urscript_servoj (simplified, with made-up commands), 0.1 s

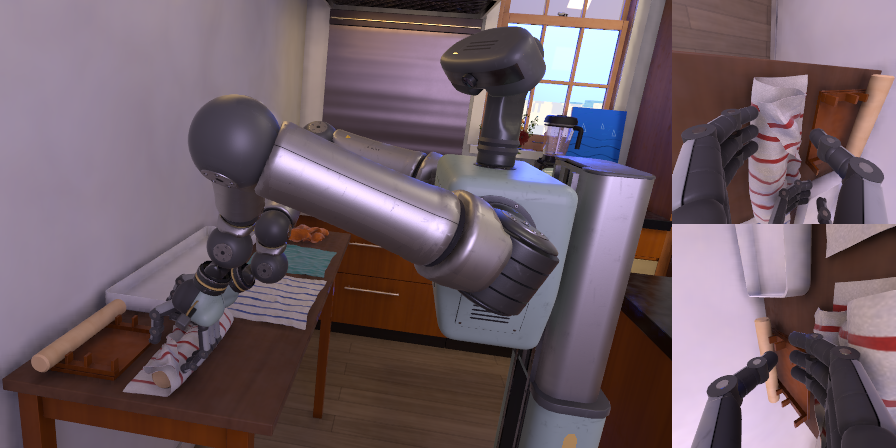R joints 104 17 -126 110 -55 -57 -1, 651 -83 69, 86 0 -51, -51 0 -86, 12, tips 0 -16 145, 23 15 147, 0 14 146, -23 14 147. L joints 115 19 -122 110 -59 -12 -2, 578 80 67, 43 -1 -90, 90 0 43, 59, tips 0 39 145, 23 -37 147, 0 -37 146, -23 -38 147. Torso joints 683. Base. Camera 210 829 545, 12 -96 -27, -99 -14 8
right: servoj([1.8228, 0.2980, -2.2060, 1.9247, -0.9575, -0.9896, -0.0178])
right: rq_move(230)
right: set_thumb([0.000, -0.016, 0.145])
right: set_index([0.023, 0.015, 0.147])
right: set_middle([0.000, 0.014, 0.146])
right: set_ring([-0.023, 0.014, 0.147])
left: servoj([2.0008, 0.3302, -2.1379, 1.9222, -1.0239, -0.2032, -0.0337])
left: rq_move(136)
left: set_thumb([0.000, 0.039, 0.145])
left: set_index([0.023, -0.037, 0.147])
left: set_middle([0.000, -0.037, 0.146])
left: set_ring([-0.023, -0.038, 0.147])
set_torso([0.683])
set_base([0.000, 0.000, 0.0000])

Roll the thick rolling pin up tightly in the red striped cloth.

right: servoj([1.8148, 0.2937, -2.2115, 1.9238, -0.9583, -1.0056, -0.0117])
right: rq_move(224)
right: set_thumb([0.000, -0.017, 0.145])
right: set_index([0.023, 0.016, 0.147])
right: set_middle([0.000, 0.017, 0.147])
right: set_ring([-0.023, 0.016, 0.147])
left: servoj([2.0018, 0.3287, -2.1351, 1.8879, -1.0211, -0.1834, -0.0618])
left: rq_move(134)
left: set_index([0.023, -0.038, 0.147])
left: set_middle([0.000, -0.038, 0.146])
set_base([0.000, 0.000, 0.0001])
